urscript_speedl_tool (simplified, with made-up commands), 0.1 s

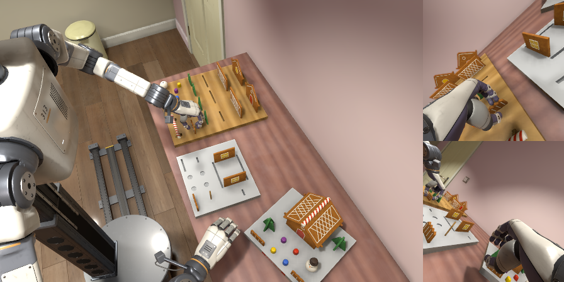R -33 959 361, 38 74 56, 43 -67 60, 30, tips 15 24 124, 21 69 126, 4 69 125, -12 70 122, -27 72 109. L -150 1032 828, 0 100 0, -96 0 -27, 22, tips 15 -28 124, 24 -66 126, 7 -65 125, -10 -40 66, -22 -39 59. Base. Camera 1070, -6 81 59, 100 7 0

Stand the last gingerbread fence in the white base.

right: speedl(in_tool([0.000, 0.000, 0.000, 0.00, 0.00, 0.00]), a=5)
right: rq_move(175)
right: set_thumb([0.000, 0.000, 0.000])
right: set_index([0.000, 0.000, 0.000])
right: set_middle([0.000, 0.000, 0.000])
right: set_ring([0.000, 0.000, 0.000])
right: set_little([0.000, 0.000, 0.000])
left: speedl(in_tool([0.000, 0.000, 0.000, 0.00, 0.00, 0.00]), a=5)
left: rq_move(200)
left: set_thumb([0.000, -0.028, 0.005])
left: set_index([-0.010, 0.015, 0.000])
left: set_middle([-0.005, 0.015, 0.000])
left: set_ring([0.000, 0.000, 0.000])
left: set_little([0.000, 0.000, 0.000])
set_base([0.000, 0.000, 0.00])
